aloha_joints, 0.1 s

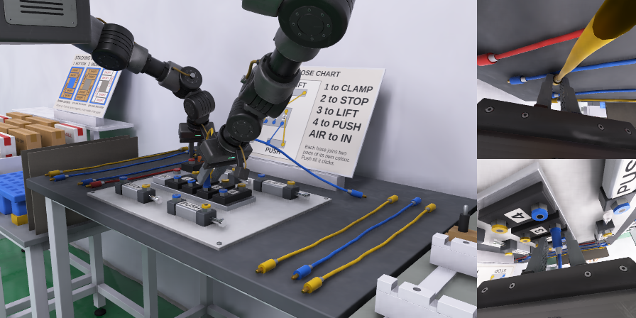R joints 63 53 -113 110 -16 -3 48, 397 -188 62, 10 66 -74, -99 15 0, 30. L joints 59 -5 -72 21 -46 -59 -31, 672 182 16, 29 46 -84, -85 53 0, 14. Torso joints 883. Camera -284 -935 345, 70 67 -23, 69 -72 1
[1.026, -0.088, -1.251, 0.365, -0.801, -1.027, -0.549, 0.12, 1.101, 0.923, -1.977, 1.914, -0.276, -0.059, 0.838, 0.27, 0.883]

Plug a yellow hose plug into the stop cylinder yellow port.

[1.027, -0.073, -1.246, 0.398, -0.831, -1.030, -0.519, 0.00, 1.105, 0.933, -1.978, 1.921, -0.280, -0.057, 0.837, 0.27, 0.883]
